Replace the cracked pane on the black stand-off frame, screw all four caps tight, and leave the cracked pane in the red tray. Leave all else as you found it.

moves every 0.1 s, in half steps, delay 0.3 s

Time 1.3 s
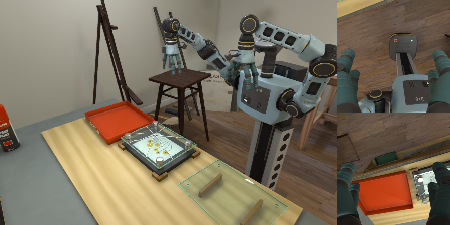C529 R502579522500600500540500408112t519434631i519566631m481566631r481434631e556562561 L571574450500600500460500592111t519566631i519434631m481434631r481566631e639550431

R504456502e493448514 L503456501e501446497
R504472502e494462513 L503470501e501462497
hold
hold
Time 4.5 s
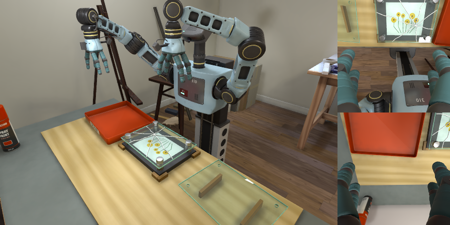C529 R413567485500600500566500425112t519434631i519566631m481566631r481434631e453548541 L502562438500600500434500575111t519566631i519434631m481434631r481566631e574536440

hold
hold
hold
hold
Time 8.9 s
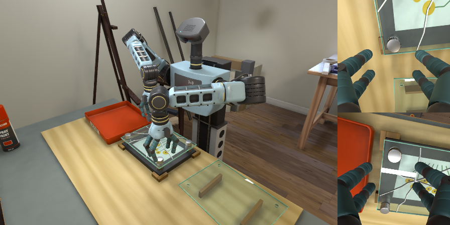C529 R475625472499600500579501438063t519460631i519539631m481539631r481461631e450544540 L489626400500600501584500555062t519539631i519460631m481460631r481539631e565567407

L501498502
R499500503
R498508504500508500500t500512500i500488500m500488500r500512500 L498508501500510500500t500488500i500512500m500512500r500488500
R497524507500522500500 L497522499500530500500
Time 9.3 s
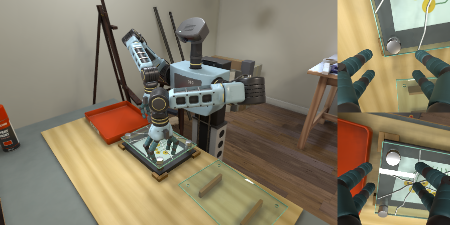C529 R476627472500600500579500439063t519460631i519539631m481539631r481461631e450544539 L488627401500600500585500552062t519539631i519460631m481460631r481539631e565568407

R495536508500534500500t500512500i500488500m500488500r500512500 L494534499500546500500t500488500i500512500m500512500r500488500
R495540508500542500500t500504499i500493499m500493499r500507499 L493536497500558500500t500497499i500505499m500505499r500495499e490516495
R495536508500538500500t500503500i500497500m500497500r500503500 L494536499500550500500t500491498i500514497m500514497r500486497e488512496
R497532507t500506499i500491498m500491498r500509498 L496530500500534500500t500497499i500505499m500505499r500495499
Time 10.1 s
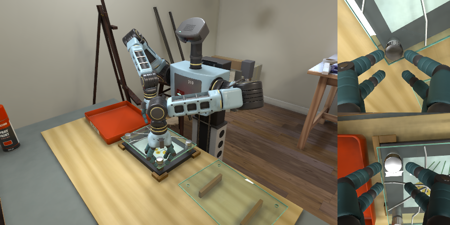C529 R475635473500600500562500421031t519476631i519523630m481523630r481477630e452544537 L487635400500600500598500520027t519523630i519479630m481479630r481521630e563571405

Li500496501m500496501
Lt500501500i500499500
hold
hold
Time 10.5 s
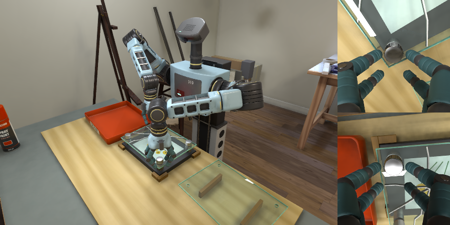C529 R475636473500600500561500421035t519474631i519525631m481525631r481475631e452544536 L487636400500600500598500519036t519526631i519474631m481475631r481525631e563571405

R502498503 L500498504
R502498506
hold
L500498504
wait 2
R501500502t500511500i500488500m500488500r500512500 Lt500488500i500511500m500512500r500488500
R502500499500498500500 L500498504500498500500
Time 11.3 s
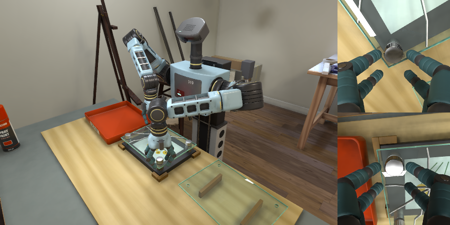C529 R475636473500600500561500421035t519474631i519525631m481525631r481475631e452544537 L487636400500600500598500519035t519526631i519474631m481475631r481525631e563571405

Rt500512500i500487500m500487500r500513500 Lt500488500i500511500m500512500r500488500
Rt500504498i500490496m500492497r500508497 Lt500495498i500509497m500507497r500493497
R501500502500498500500t500518491i500472485m500477487r500523487 L501498502500498500500t500482491i500528486m500523487r500477487
R501500502500496500500t500529483i500457470m500465473r500535473 L501500502500496500500t500471483i500543471m500535474r500465474
R501500502500492500500t500532482i500455467m500467473r500533473 L501498502500492500500t500475486i500538477m500526482r500474482
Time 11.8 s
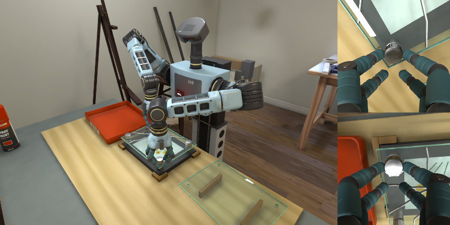C529 R475636473500600500561500421024t519480632i519520633m481515631r481485631e452544536 L487636400500600500598500520024t519519632i519479632m481485631r481515631e563571405

R503498501500484500500t500533482i500454466m500469475r500531475 L504498502498484501500t500475487i500538477
R504498500500470500500 L507496503500470500500t500472485i500541472m500526481r500474481
R506498498500454500500 L508496505500454500500t500470483i500544468m500529477r500471477
R508498497500442500500 L510496505500440500500
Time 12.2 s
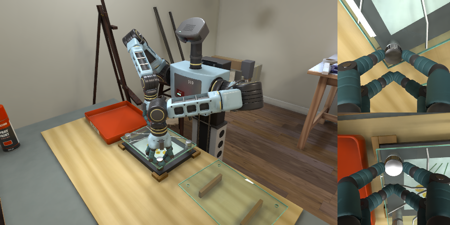C529 R475636473500600500563500422021t519482630i519518631m481505626r481495626e452544536 L487636400500600500598500521021t519518630i519481631m481495626r481505626e563571405

R509498496500436500500 L512496507500436500500
R507498500500452500500 L509496506500452500500
R506498501500472500500 L506496506500472500500
hold
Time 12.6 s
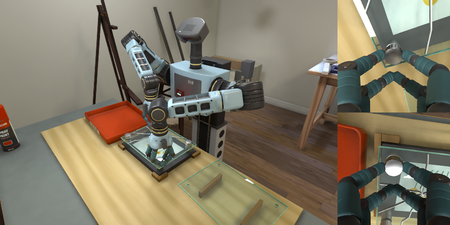C529 R476636472500600500578500438021t519482630i519518631m481505626r481495626e450546535 L488636400500600500591500542020t519518630i519481631m481495626r481505626e564571405

hold
hold
hold
hold
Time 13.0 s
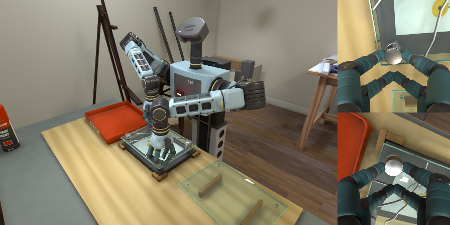C529 R476636471500600500589500455021t519482630i519518631m481505626r481495626e448548535 L489636401500600500580500560020t519518630i519481631m481495626r481505626e565571405

Lt500475487i500539475m500523484r500477483
Lt500480491i500532482m500516490r500484490
Lt500486495i500524489m500508496r500491496
Lt500487495i500523489m500507496r500492496
Lm500508496
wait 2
R507496503501470502500t500528486i500458472m500474481r500526481 L505498504500470500500t500489496i500520491m500505497r500495497e498492504
R511496502501438502500t500525488i500461476m500477485r500523485 L508498509500440500500t500490497i500518493m500503499r500497499
R517498501501400502500t500523490i500464480m500480488r500520488 L510496515500402500500t500491497i500516494m500502499r500498499
R521498503500374500500t500521492i500466482m500482490r500518490 L510496520500374500500e503498501
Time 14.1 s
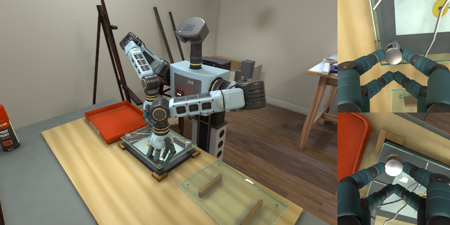C529 R476636471500600500590500456021t519482630i519518631m481505626r481495626e448548535 L489636401500600500579500561022t519519630i519480631m481494626r481506626e565571405

R524496508500356500500t500520492i500468483m500484491r500516491 L508496523500358500500t500489497i500518493m500505498r500495498e503498501
R525498513500348500500t500520492i500469484m500485491r500515491 L504498524500350500500t500487496i500520492m500507497r500493497e498492504
R523498516500344500500t500519493i500470486m500485492r500515492 L500498526500348500500t500486495i500522491m500508496r500492496e496500500
R519498521500344500500i500471486m500486492r500514492 L496498524500346500500t500484494i500524489m500510495r500490494
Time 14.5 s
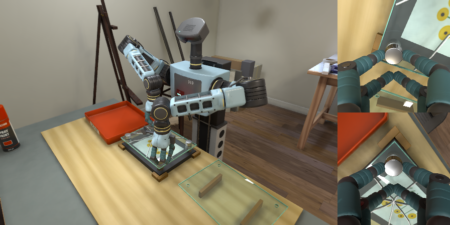C529 R479636471500600500600500509021t519481630i519518631m481505627r481495627e445551533 L490636403500600500537500593022t519519630i519480631m481493627r481506627e566569406

R514498525502344499500t500519493i500472486 L491496523500346500500t500483494i500526488m500512494r500488494
R510498527502344499500m500487493r500513493 L487496520500346500500t500484494m500511494r500489494
R504498528502344499500t500518493i500472487e473536510 L485496517500346500500i500525488
R500498529500344500500i500473487e474534515 L483496514500346500500e479494504
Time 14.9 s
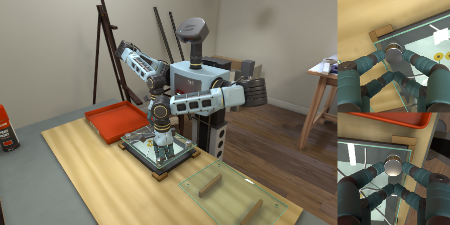C529 R482636473499600500558500582022t519481631i519518631m481505627r481495627e440557532 L490636406500600500455500589022t519519631i519481630m481494626r481506626e566569406

R494498528500344500500e473534517 L480496510500346500500e476492506
R490498525500344500500e473536517 L479498504498346501500e476494506
R486498523500344500500e474536519 L480498499498346501500e476500504
R481498519500344500500e476538518 L481496496500346500500
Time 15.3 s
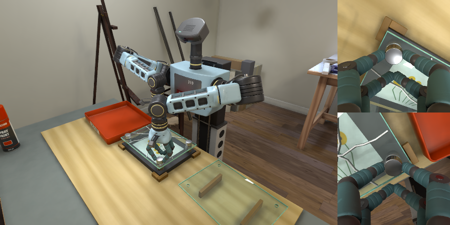C529 R483636477500600500475500597022t519481631i519518631m481505627r481495627e436563534 L487636408500600501403500524021t519519631i519481630m481494626r481506626e563567407

R480498513502344499500e478536517 L483496492500346500500e478502502
R478498510502344499500e481536515 L487496487500346500500e481504500
R476498504500344500500e485534510 L490496485500346500500
R477498498500344500500e485532507 L494496483500346500500e489508498
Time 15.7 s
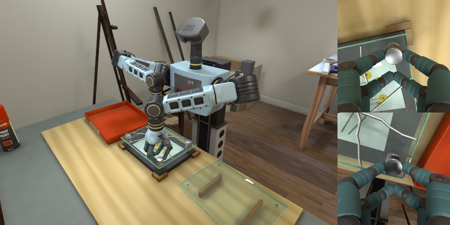C529 R480636480500600500410500543022t519481631i519518631m481505627r481495627e432569537 L484636407500600500418500442021t519519631i519481630m481494626r481506626e560567408

R480498494500344500500e489530502 L498496482500346500500e494506499
R482498490500344500500e492528495 L502496482500346500500i501524489m500510495r500490495e496506498
R486498485500344500500e495528492 L508496483500346500500e502508496
R491498482500344500500e497526485 L512496485499346498500e505504497
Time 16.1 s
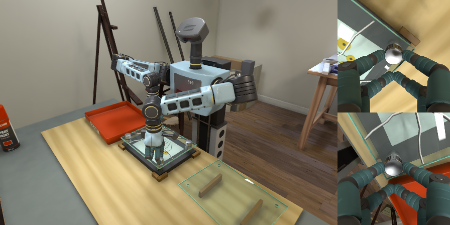C529 R476636480500600500409500459022t519481631i519519631m481505627r481495627e429574539 L482636405500600500490500400021t519519631i519481630m481494626r481506626e558567408

R495498482500344500500e500524481 L516496487500346500500e507496500
R500498481500352500500e501522480 L518496491500354500500
R501498487500392500500e502514484 L514496496500394500500
R503498493500438500500 L509496499500440500500
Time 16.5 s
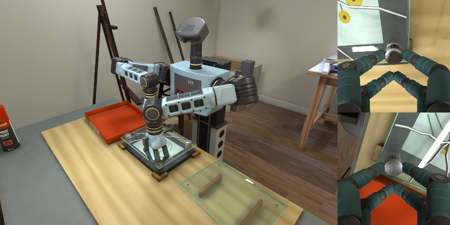C529 R474636477500600500472500404022t519481631i519519631m481505627r481495627e428579538 L483636401500600500569500427021t519519631i519481630m481494626r481506626e559568407

L506498501500474500500
Lt500490496i501517493m500503498r500497498
Lt500494498i501511496m500497501r500503501
R500498504 Li501511496
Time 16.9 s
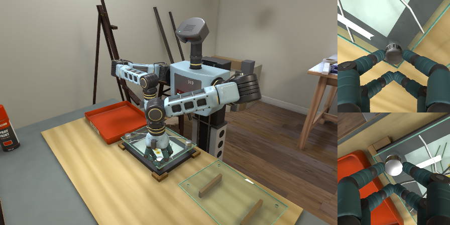C529 R474636474499600500528500404022t519481631i519519631m481505627r481495627e428581535 L485636400500600500597500475021t519519631i519481630m481494626r481506626e560566408

Li501511496
Rt500509497i500485495m500494497r500506497 L499496503500502500500t500497499i501506498m500500501r500499500
R500498504499502498500t500499500i500499500m500501500r500501500 L499498503t500499500i500501500m500501500
R500498504499512498500t500498500i500502500m500502500r500498500 L498498504500514500500t500502500i500498500m500499500r500501500
R500498507499528498500t500496500i500504500m500504500r500496500 L496498505500530500500t500504500i500496500m500497500r500504500
R500500512500560500500t500493500i500506499m500512501r500487501 L492498505500560500500t500506500i500494500m500489501r500511502
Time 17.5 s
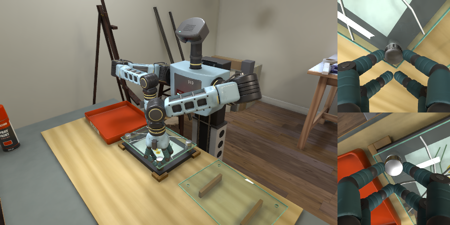C529 R474636474499600500530500405022t519481631i519519631m481506627r481494627e428581535 L485636400500600500597500477023t519519630i519480631m481492627r481508627e561566408

R500500519500596500500i500506499m500514503r500485503 L488500510499596498500t500506500i500496500m500487502r500513502
R502500522500626500500t500498500i500503499m500513503r500486503 L485500514499628498500t500502500i500498500m500487503r500513503
R506498524500644500500m500509502r500491502e501478516 L486498519500644500500m500491502r500509502
R512498523500652500500i500499500m500506501r500495501e503472515 L488498522500652500500
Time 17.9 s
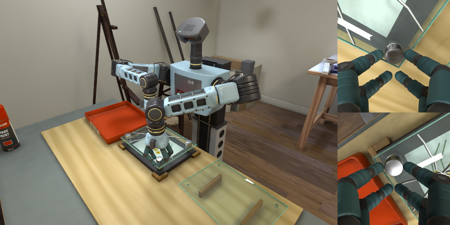C529 R474635475500600500516500401031t519477631i519523632m481511628r481490628e428581536 L484635400500600500593500463031t519524631i519476631m481489628r481511628e560567408

R516498521500654500500r500497501e505472508 L492498524500654500500m500497501r500503501
R521500517500654500500m500502501e508472505 L497498525500656500500r500502501
R522498512500654500500e509472499 L505500526500656500500
R524500508500654500500r500499500e513470494 L509500525500656500500m500499500r500501500
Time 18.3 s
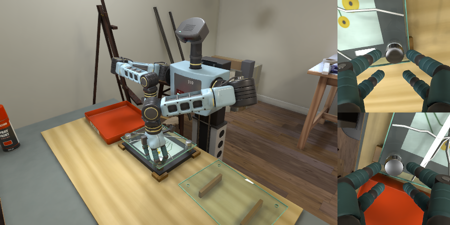C529 R475636478500600500445500416036t519474631i519526631m481523630r481477630e428578539 L482636403500600500543500410035t519526631i519474631m481476630r481523630e558570407

R525498503500654500500e514472489 L512498523500656500500
R525500498500654500500e517468486 L517498520500656500500
R523498492500654500500e521466481 L521498515500656500500
R521500489500654500500e521466481 L524498511500656500500
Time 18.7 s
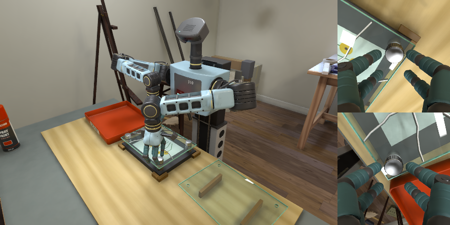C529 R478636480500600500401500487035t519474631i519526631m481526631r481475631e429573539 L482636406500600500459500409035t519526631i519474631m481475631r481525631e558572406

R518498484500654500500e524464482 L525500505500656500500
R512498482500654500500 L526500500500656500500
R507498478500654500500 L526500495500656500500e524514494
R503500479500654500500 L523498492500656500500e523512495
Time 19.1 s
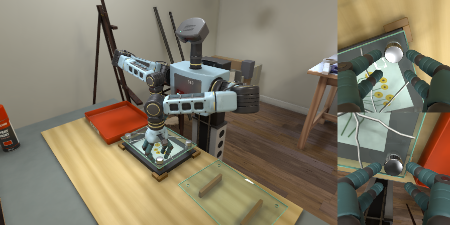C529 R482636479500600500425500566035t519474631i519526631m481526631r481474631e432568536 L485635409500600500404500473035t519526631i519474631m481474631r481525631e561574404

R498500478500654500500 L520498487500656500500e514512496
R492498481498654501500 L515498483500656500500e511514495
R488498482498654501500 L511498481499656498500e507514496
R483498485500654500500 L506498480500656500500e501512497
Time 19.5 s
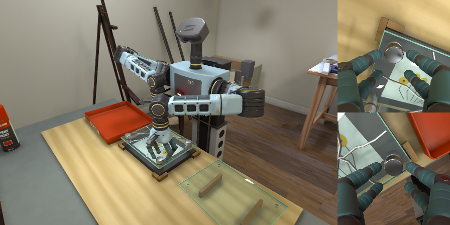C529 R483636476500600501501499600035t519474631i519526631m481526631r481474631e437562533 L489636408500600500417500556035t519526631i519474631m481474631r481525631e565577403

R481498489500654500500 L500500478500656500500
R477498494500654500500 L493498478500656500500
R476498499500654500500 L490498480500656500500
R476498504500654500500 L485500484500656500500e480508499
